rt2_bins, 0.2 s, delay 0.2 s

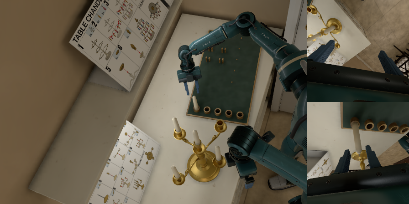R 440 -437 162, 6 50 -87, -99 11 0, 38. L 398 122 582, 0 0 -100, 0 100 0, 110. Base. Camera 525 443 1626, 7 -52 -85, -95 22 -21

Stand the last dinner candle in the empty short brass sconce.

0 129 133 120 128 128 128 166 128 128 128 128 128 128 0 128 128 128
